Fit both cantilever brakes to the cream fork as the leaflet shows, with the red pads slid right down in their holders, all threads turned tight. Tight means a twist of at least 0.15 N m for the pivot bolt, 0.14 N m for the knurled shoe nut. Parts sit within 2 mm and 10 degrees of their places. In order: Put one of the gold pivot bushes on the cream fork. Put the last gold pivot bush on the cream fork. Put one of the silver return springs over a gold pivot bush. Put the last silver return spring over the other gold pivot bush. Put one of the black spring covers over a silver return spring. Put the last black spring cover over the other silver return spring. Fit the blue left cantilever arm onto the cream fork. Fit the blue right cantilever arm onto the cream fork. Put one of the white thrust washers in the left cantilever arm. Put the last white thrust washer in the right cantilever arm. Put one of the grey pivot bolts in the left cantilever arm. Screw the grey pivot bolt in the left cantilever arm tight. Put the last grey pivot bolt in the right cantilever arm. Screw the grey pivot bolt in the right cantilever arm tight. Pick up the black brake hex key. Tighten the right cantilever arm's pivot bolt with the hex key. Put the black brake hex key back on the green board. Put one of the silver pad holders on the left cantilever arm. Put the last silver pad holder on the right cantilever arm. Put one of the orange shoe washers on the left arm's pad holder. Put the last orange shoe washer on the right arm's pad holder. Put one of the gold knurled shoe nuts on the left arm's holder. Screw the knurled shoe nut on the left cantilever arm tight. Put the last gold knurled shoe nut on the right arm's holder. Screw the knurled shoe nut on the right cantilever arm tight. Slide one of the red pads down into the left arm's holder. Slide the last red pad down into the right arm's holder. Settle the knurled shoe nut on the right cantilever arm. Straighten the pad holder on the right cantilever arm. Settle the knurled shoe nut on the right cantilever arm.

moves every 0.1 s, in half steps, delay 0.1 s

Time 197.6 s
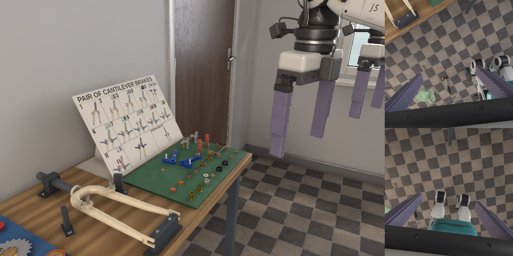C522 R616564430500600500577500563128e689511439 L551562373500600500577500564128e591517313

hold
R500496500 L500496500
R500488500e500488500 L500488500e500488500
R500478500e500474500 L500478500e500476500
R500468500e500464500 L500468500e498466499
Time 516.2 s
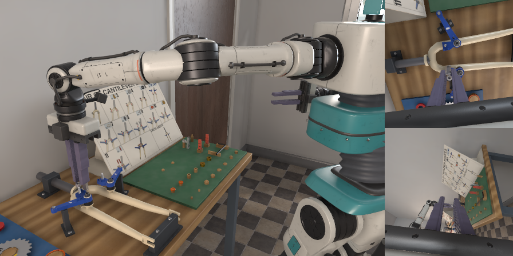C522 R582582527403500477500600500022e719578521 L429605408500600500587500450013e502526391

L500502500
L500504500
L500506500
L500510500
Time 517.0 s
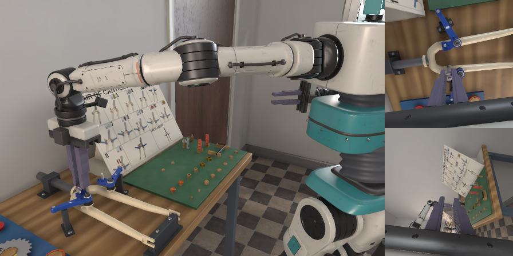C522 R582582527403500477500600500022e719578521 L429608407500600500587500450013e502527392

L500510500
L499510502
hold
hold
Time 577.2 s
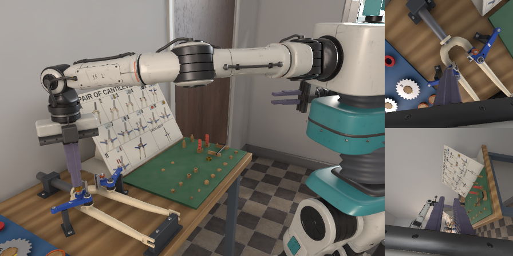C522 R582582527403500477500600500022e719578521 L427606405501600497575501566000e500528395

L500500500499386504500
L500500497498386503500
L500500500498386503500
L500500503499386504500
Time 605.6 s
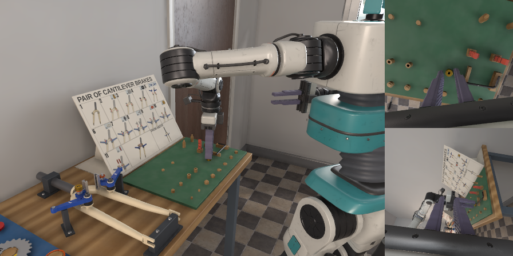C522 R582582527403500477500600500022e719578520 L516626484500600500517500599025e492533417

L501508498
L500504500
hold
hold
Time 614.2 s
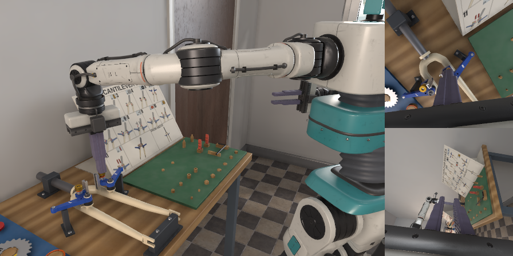C522 R582582527403500477500600500022e719578520 L438606422504600500592497540000e503528391

L499504504504604501500e500506497
L499506504504606501500
L499506504506606499500
L499506504506606499500
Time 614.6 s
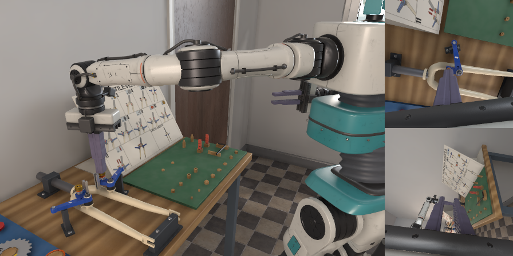C522 R582582527403500477500600500022e719578520 L438606422503600500596497472000e503529390

L502504504504606501500
L502504504504604501500
L500506503503598500500e498506499
L500506503503562500500
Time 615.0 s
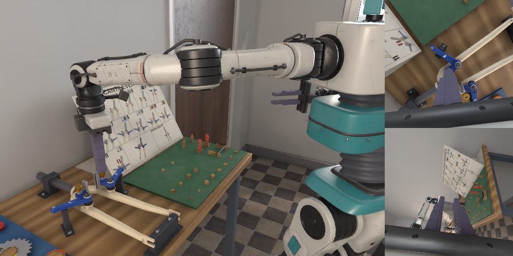C522 R582582527403500477500600500022e719578520 L438606422503600500547499412000e503528390

hold
hold
hold
L502498501
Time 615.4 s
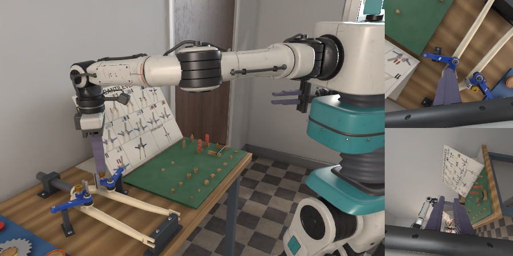C522 R582582527403500477500600500022e719578520 L438606423503600500522499402000e503529390

L499494502500492500500
L500494500498452499500
L500496500498410499500
L500498500497390500500
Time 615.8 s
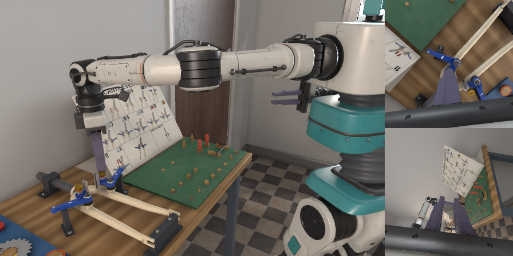C522 R582582527403500477500600500022e719578520 L438605423504600500555498416000e503529390

L500500500496386499500e501500498
L500500500496386499500
L500500500496386499500
L500500500496386499500
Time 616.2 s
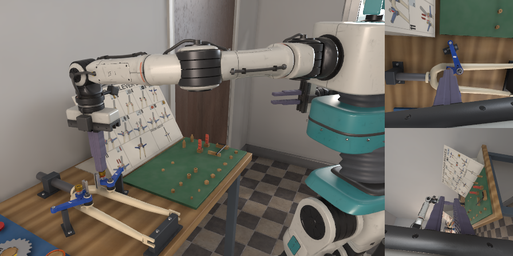C522 R582582527403500477500600500022e719578520 L438605423503600500597497478000e503528390

L500502500496386499500e498506499
L500500500497386500500
L500500500497386500500
L500500500496386499500
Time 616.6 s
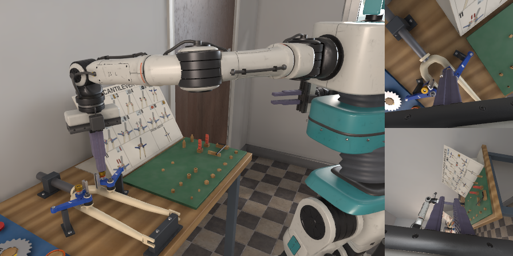C522 R582582527403500477500600500022e719578520 L438605423503600500579497561000e503529390

L499500502496386499500
L500500500496386499500
L501500498497386500500
L500500500497386500500e498504499
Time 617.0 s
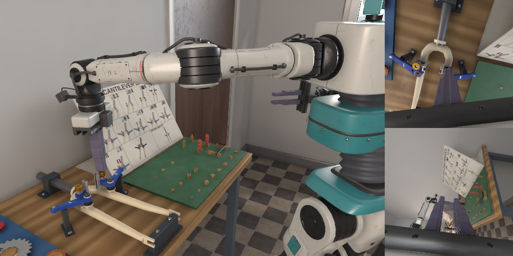C522 R582582527403500477500600500022e719578520 L438605423503600500504500600000e503528390

L500500500497386500500
L499500502497386500500
L500500500497386498500
L500500500497386498500
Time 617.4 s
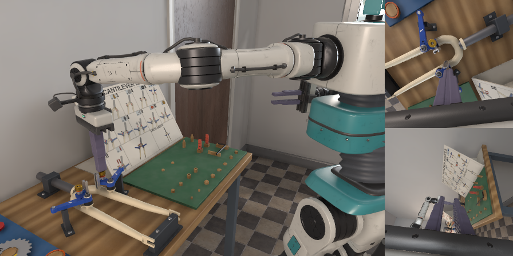C522 R582582527403500477500600500022e719578520 L438605423503600500419503559000e503527391

L500500500497386500500
L500500500496386502500e501504496
L500500500497394500500
L502506501498434499500
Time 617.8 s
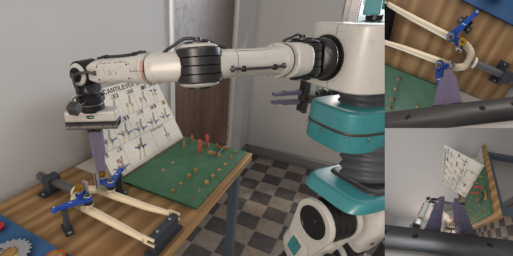C522 R582582527403500477500600500022e719578521 L438605423503600500402503478000e503527390

L500512500500486500500
L500510500502546501500
L501504498503592500500
L500506500503612500500
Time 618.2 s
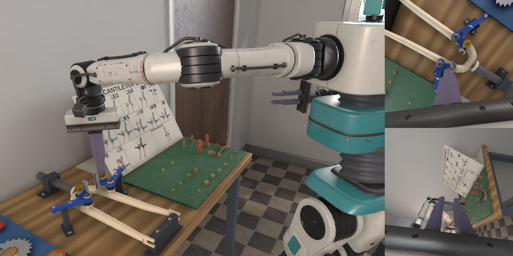C522 R582582527403500477500600500022e719578521 L438606423503600501400503493000e503527390

L500506500503616500500
L500504500503618500500
L500504500504618501500e501508496
L500506500504616501500
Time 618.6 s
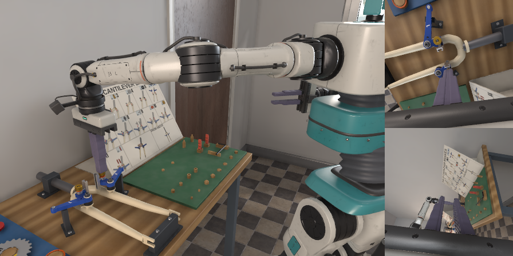C522 R582582527403500477500600500022e719578520 L438606423503600500430502572000e503527391

L500506500504616501500
L499506502503616500500
L499504502503616500500
L499504502504618501500
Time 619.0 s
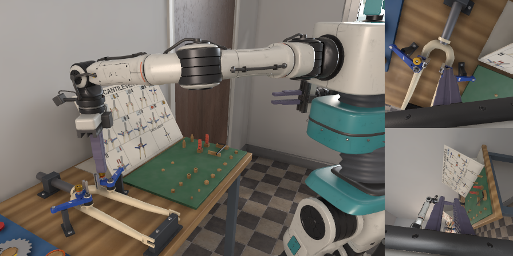C522 R582582527403500477500600500022e719578521 L438606422503600500510500600000e503528390

L499504502504618501500
L499506502504616501500e498506499
L499506502504616501500
L500504503504618501500
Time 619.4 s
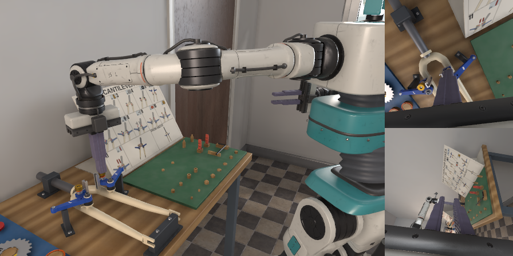C522 R582582527403500477500600500022e719578520 L438606422503600500583497556000e503528390

L500504503504618501500
L499506502504616501500
L499506502504616501500e497506500
L499506502503618500500
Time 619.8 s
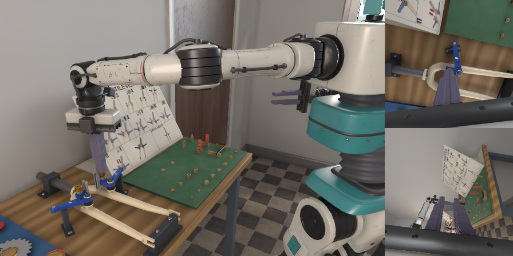C522 R582582527403500477500600500022e719578521 L438606422503600500592497462000e503529390

L499506502504618501500
L500506503504616501500
L500504503504608501500
L500504503503568500500
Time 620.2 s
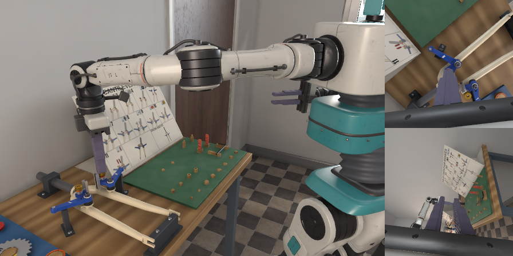C522 R582582527403500477500600500022e719578521 L438606422503600500541499409000e503529390

L500506503501526498500
hold
hold
L500498503
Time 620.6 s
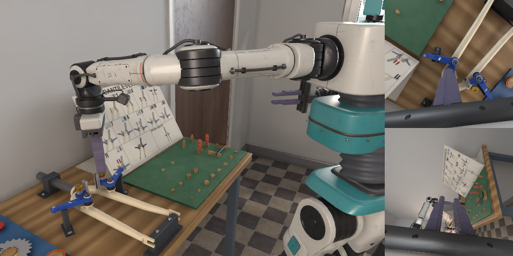C522 R582582527403500477500600500022e719578521 L438606422504600500522499402000e503528391

L499494502502494501500e502506494
L500494500499452502500e501504496
L500496500497408500500
L500500500496390499500
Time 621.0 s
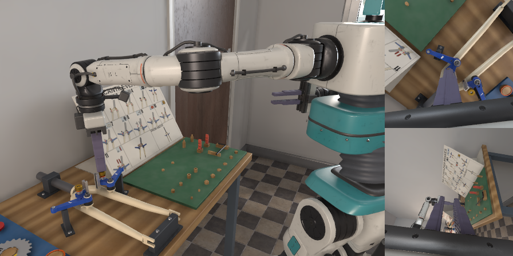C522 R582582527403500477500600500022e719578521 L438605423503600500546499411000e503529390

L500500500497386498500
L500500500497386500500e498502499
L500500500497386500500
L500500500496386499500
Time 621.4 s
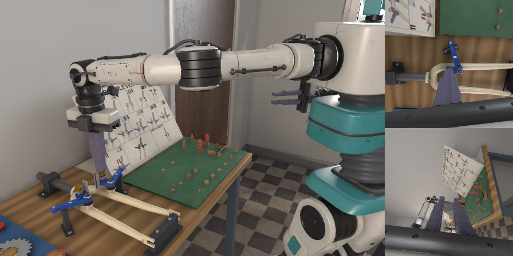C522 R582582527403500477500600500022e719578521 L438606423503600500597497478000e503529390

L500500500496386499500
L500500500496386499500e498504499
L500500500497386500500
L500500500497386500500
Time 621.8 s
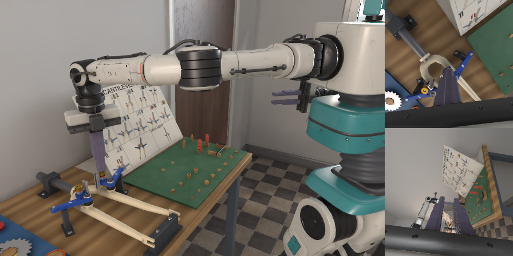C522 R582582527403500477500600500022e719578521 L438605423503600500580497561000e503529390

L500500500497386498500
L500500500497386498500
L500500500496386499500
L502500501497386500500e501502496
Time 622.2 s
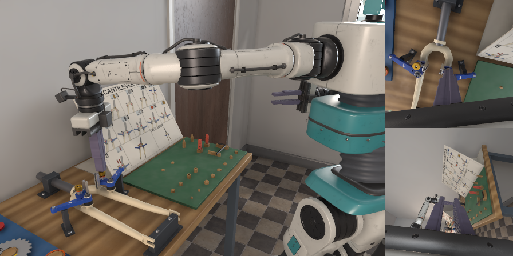C522 R582582527403500477500600500022e719578520 L438605423503600500494500600000e503528391

L502500501497386500500
L501500498496386499500
L500500500496386499500
L499500502497386500500
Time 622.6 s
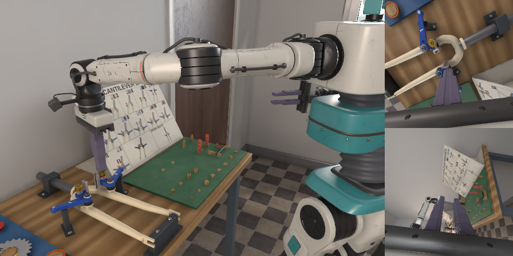C522 R582582527403500477500600500022e719578520 L438605423503600500426502567000e503528390

L500500500497384500500e498504499
L500500500496384499500
L500502500497394500500
L500506500497436500500
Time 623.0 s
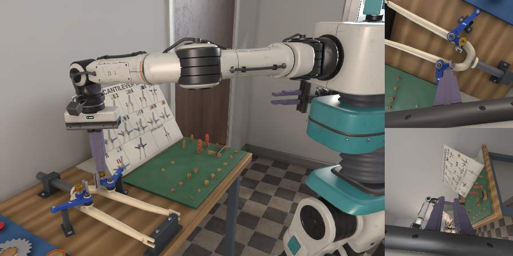C522 R582582527403500477500600500022e719578520 L438605423503600500401503487000e503528390

L500510500500486500500
L500508500503544500500
L501504498503592500500
L501506498503612500500
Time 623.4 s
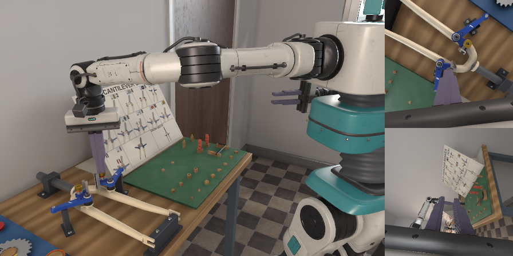C522 R582582527403500477500600500022e719578520 L438606423503600501400503492000e503527391

L500506500503616500500e501506498
L500506500504618501500
L500504500504618501500
L498506499503616500500
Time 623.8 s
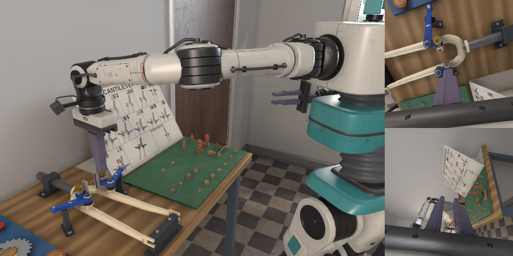C522 R582582527403500477500600500022e719578520 L438606423503600501430502571000e503528390

L497506500503616500500
L499506502504616501500e498506499
L499506502504618501500
L499506502504618501500
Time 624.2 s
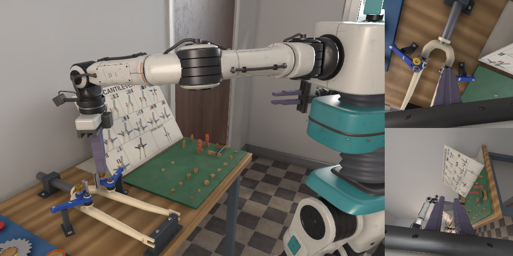C522 R582582527403500477500600500022e719578520 L438607422503600500510499600000e503528390

L499506502504616501500
L499506502504616501500
L499506502504618501500e498506499
L499506504504618501500
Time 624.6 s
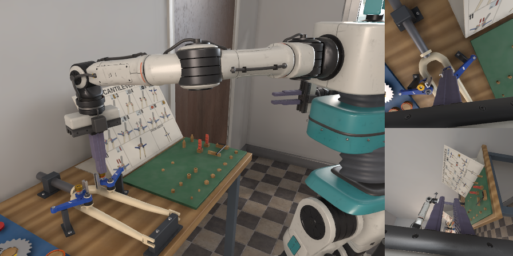C522 R582582527403500477500600500022e719578520 L438607422503600500583497556000e503528390

L500506503504616501500
L500506503504616501500
L500506503503618500500
L500506503503618500500e497504500
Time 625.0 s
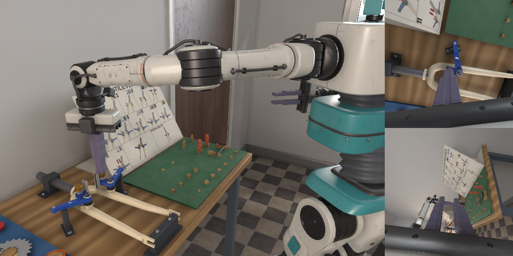C522 R582582527403500477500600500022e719578521 L438607422503600500596497472000e503529390

L500506503504616501500
L500506503506616499500
L500506503506610499500
L500506503503568500500
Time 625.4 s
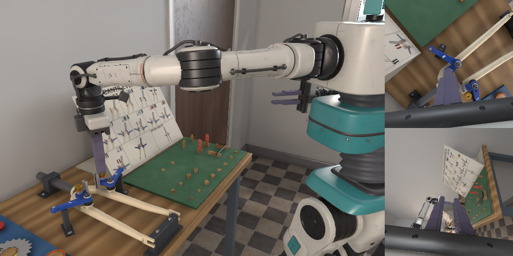C522 R582582527403500477500600500022e719578520 L438607422503600500532499405000e503529390

L502506501500524500500
L502506501500506500500
hold
L500504503
L500498503
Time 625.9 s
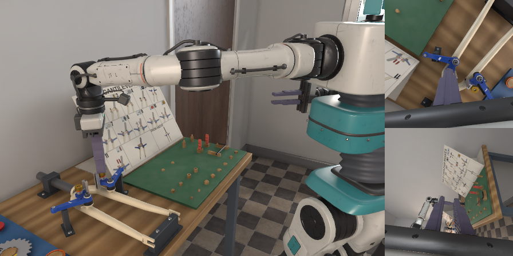C522 R582582527403500477500600500022e719578520 L438607422503600500522499403000e503529390

L500494503501494498500
L500494500500452500500e500504497
L501496498497408500500
L501500498496390499500
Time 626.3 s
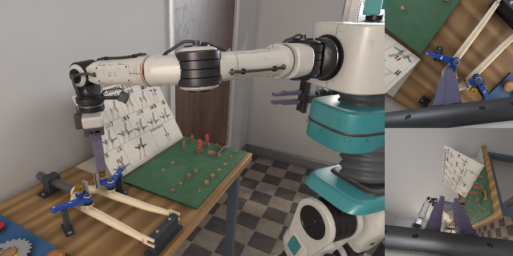C522 R582582527403500477500600500022e719578521 L438606423503600500546499411000e503529390

L500500500496388499500
L499500502497386500500e498502499
L500500500497386500500
L500500500496386499500
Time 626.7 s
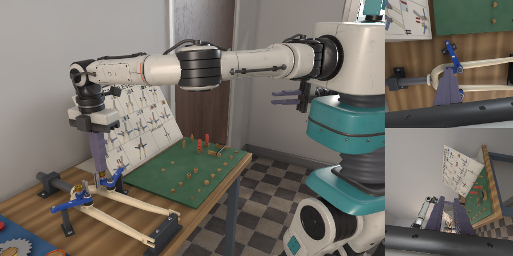C522 R582582527403500477500600500022e719578521 L438606423503600500594497467000e503529390

L500500500496386499500
L500500500496386499500e500504497
L500500500497386500500
L500500500497386500500
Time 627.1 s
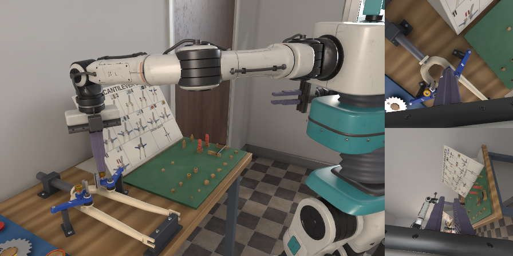C522 R582582527403500477500600500022e719578521 L438606423503600500586497551000e503529390

L501500498497386498500
L500500500497386498500
L500500500496386499500
L500500500497386500500
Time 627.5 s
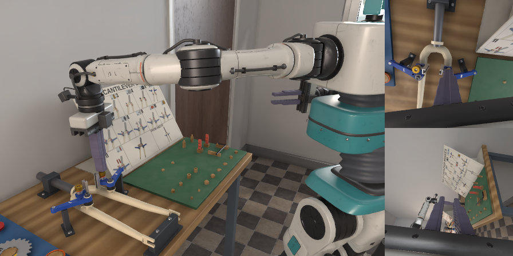C522 R582582527403500477500600500022e719578520 L438606423504600500504500600000e503528390

L500500500497386500500e500504497
L500500500496386499500
L500502500496386499500
L500500500496386499500
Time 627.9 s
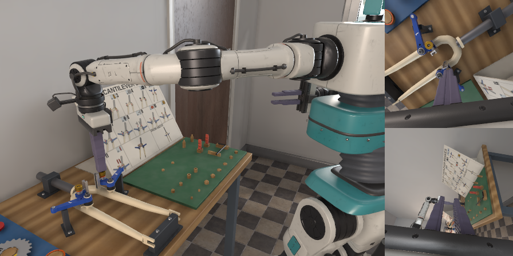C522 R582582527403500477500600500022e719578520 L438606423503600500434502575000e503528390

L500500500497386500500
L500500500497386500500e500504497
L500500500497394500500
L500506503497436500500
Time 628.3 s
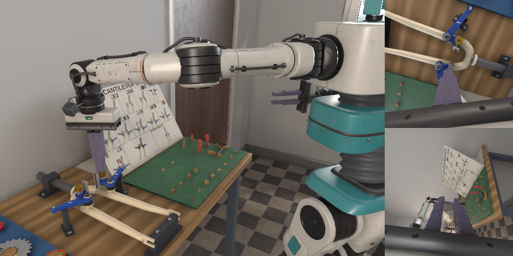C522 R582582527403500477500600500022e719578520 L438606423503600500401503487000e503528390

L500512500500486500500
L500508500503544500500
L501504498503592500500
L500506500503612500500
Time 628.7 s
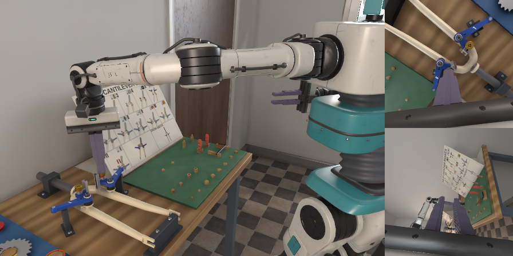C522 R582582527403500477500600500022e719578520 L438607423503600501401503483000e503528390

L500506500503616500500
L500504500504618501500
L498504499504618501500e501508496
L498506499504616501500
